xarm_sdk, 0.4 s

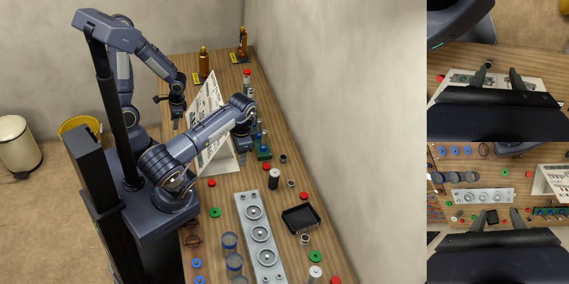R 260 -297 395, 1 0 -100, 36 93 0, 52. L 277 187 167, -14 6 -99, 39 92 0, 52. Base. Camera -315 -980 1416, 39 56 -73, 81 -58 -2
right.set_servo_cartesian([259.9, -297.0, 395.4, -180.0, 0.3, 158.7])
right.set_gripper_position(402)
left.set_servo_cartesian([276.9, 186.9, 166.7, -180.0, -8.9, 157.0])
left.set_gripper_position(399)
base.move(0.0, 0.0, 0.0)

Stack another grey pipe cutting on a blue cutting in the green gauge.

right.set_servo_cartesian([260.1, -297.1, 395.3, -180.0, 0.3, 158.7])
left.set_servo_cartesian([283.6, 148.8, 89.6, -180.2, -11.6, 142.1])
base.move(0.1, 0.2, 0.0)
